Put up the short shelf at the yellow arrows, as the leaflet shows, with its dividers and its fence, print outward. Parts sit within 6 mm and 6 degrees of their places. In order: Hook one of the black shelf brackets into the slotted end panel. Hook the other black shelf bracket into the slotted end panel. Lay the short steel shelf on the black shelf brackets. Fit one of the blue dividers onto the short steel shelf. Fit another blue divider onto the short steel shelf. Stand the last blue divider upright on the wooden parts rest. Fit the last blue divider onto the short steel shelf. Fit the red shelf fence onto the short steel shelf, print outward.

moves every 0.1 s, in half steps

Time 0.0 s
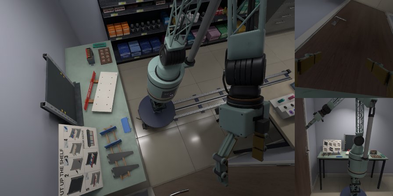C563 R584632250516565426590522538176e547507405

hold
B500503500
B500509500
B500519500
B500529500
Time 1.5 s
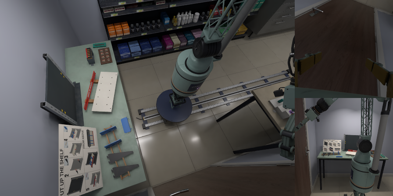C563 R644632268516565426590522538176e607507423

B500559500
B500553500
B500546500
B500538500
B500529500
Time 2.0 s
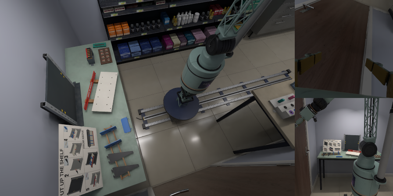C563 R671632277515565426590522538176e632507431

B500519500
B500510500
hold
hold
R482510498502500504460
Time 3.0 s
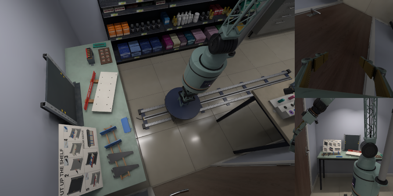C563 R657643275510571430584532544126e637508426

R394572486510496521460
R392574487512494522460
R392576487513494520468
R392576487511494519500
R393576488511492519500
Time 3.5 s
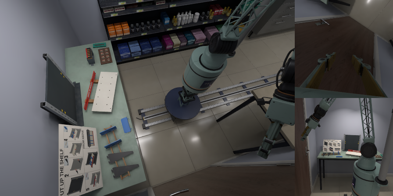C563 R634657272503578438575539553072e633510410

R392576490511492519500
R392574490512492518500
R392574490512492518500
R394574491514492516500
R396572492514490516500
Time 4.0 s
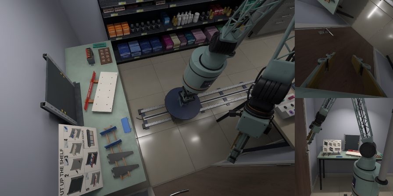C563 R605676268498586449563541566072e624516392

R395570489512490515500
R396570487511488517500
R396568487512488518500
R398568488514488516500
R398566488514488516500
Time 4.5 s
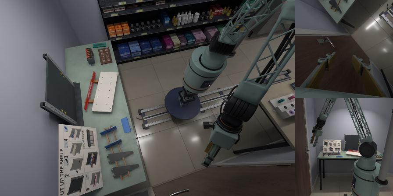C563 R579693265494591458550539578072e611525374

R398566488512486518500
R399564487514486519500
R398564488514486519500
R396566487513484520500
R399564487513484520500
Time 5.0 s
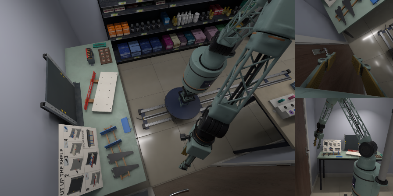C563 R554709261487594468532534588072e596537358

R399562487514484523500
R397562486515484524500
R398562484514484526500
R398560484514484526500
R398562484513484528500
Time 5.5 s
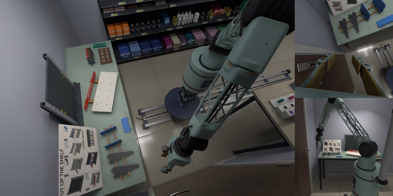C563 R528726258474594479512525596072e584552344

R399560482513482528500
R399560482512482529500
R399558482510482528500
R399560482510482528500
R400560481510482528500
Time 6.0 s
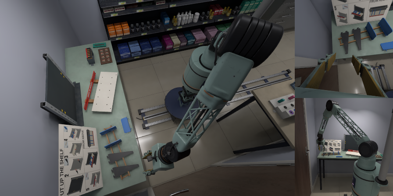C563 R504740255460590484493515599072e572570332

R400560481509482527500
R400558481507482526500
R404556483507482526500
R414554482506482523500
R429544485504486519500
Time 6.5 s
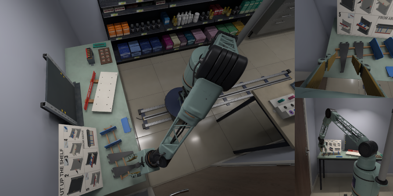C563 R478757251445582484474502597072e561589324

R447530490502490516500
R475514491501494510500
hold
hold
R502500497
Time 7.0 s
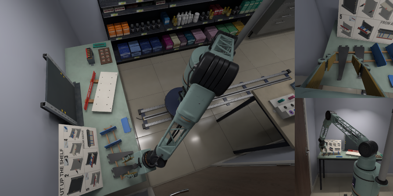C563 R473760250442580483471500596072e557595322

hold
hold
hold
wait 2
R495516497
R487532494
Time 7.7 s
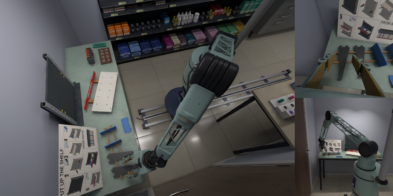C563 R472760250442579483471500596072e557596322

R476550489500498500500
R470554488
R470546490
R477534495
R486514496
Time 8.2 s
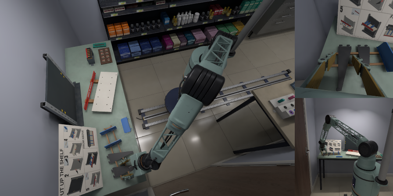C563 R466772248442580483470499596072e552608319

hold
hold
R502498501499500502460
R500500500499500502460
R500500500500500500460
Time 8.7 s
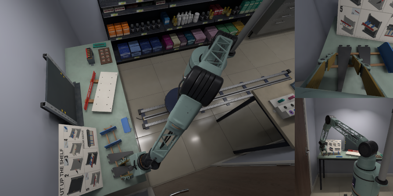C563 R466773247441579482470500596069e552609319

R500500500500500500460
R500500500500500500460
R500500500500500500490
R500500500500500500490
R500500500500500500490
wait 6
R499500502
hold
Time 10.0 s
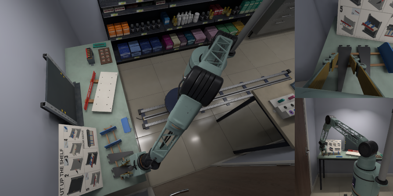C563 R465773247441579482470500595050e552609319

hold
hold
R500482500
R499460502
R498430506499500497500
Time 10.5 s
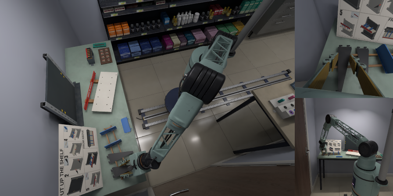C563 R465769248441579482470500595050e552606320

R493412515497502493500
R481406533492502487500
R470414554484504480500
R455434573477504473500
R451456583474504471500
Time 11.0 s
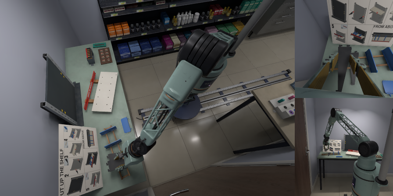C563 R460748257450583475474513596050e547586336

R455474576476504475500
R464484563480506480500
R473490556482506484500
R466486559479506484500
R462484578474506481500
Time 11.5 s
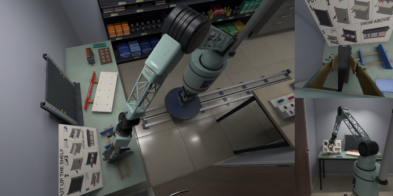C563 R448742275464584459483538591050e534578355

R450476584468508479500
R448478588464508479500
R454482589465508477500
R451478587464508482500
R451480587465508484500
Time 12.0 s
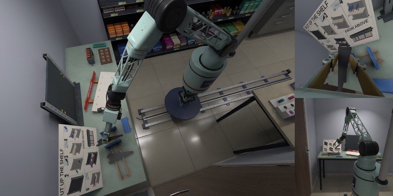C563 R436737298474574438499564576050e518576379

R449480586464510486500
R450478584462510485500
R450478584461510487500
R449480586461508491500
R450480584461508494500
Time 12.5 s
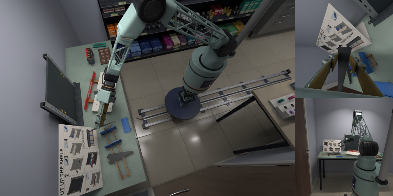C563 R423731319474553419512585551050e503583403

R448478583460508495500
R450478584460510495500
R445480581459510497500
R440482578460508500500
R428486563465506503500
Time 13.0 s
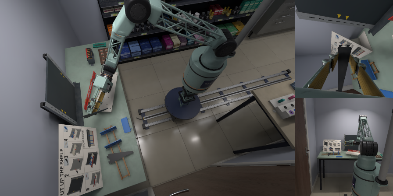C563 R409726340469525408518596520050e490597423

R420490546469506504500
R418496523478504505500
R422500506485504505500
R433504492492506502500
R443506485
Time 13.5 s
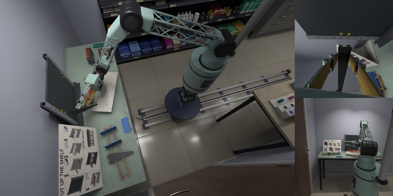C563 R390725344468510406516599505050e481616430

R455504485499506502500
R465504487
R473502490
R480502490
R488502492
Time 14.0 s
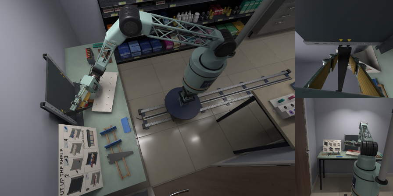C563 R382726342467510406515599505050e479622428

R495502497
hold
hold
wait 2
R497500501
R496500499
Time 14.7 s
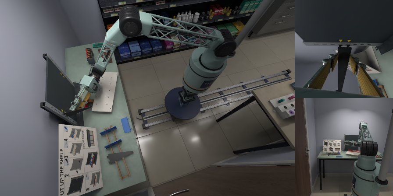C563 R382726341466510406515599505050e479622428

R493500500
R492500497
R492500497
R492500497
R492498497
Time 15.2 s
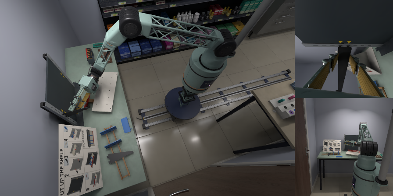C563 R380726341466510406515599505050e479623428

R491498496500502500500
R491498496
R494502498
R497506501
R500510500
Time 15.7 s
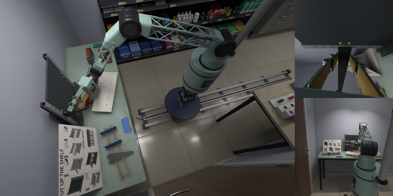C563 R378727340466510407515599505050e479624427

R500512500
R500510500
hold
R500502500
hold
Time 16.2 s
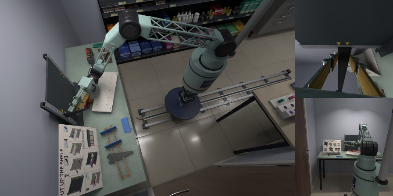C563 R378729340466510407515599505050e478626427

hold
R500502500501500498519
hold
hold
hold
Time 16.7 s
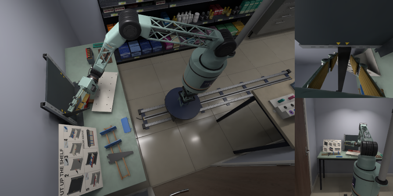C563 R378729340466510407516599505063e478626427

R500500500500500500500
hold
R504500505
R514496519
R531494537
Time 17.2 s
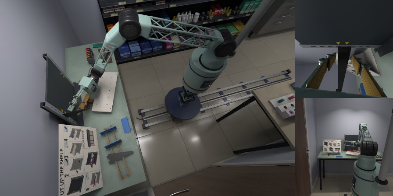C563 R379729342465510407516599505069e478625428

R548492555501500498500
R567490558505498496503
R586482551512494493500
R598474525520492491500
R603468495529490488500
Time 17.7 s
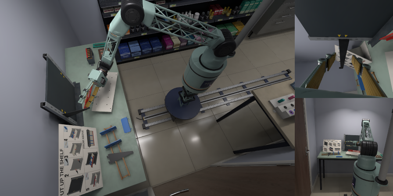C563 R398725354465517408519598511072e484607435

R603468469535488487500
R599466454538486489500
R596466448540486493500
R595466445541486496500
R595468445540486497500
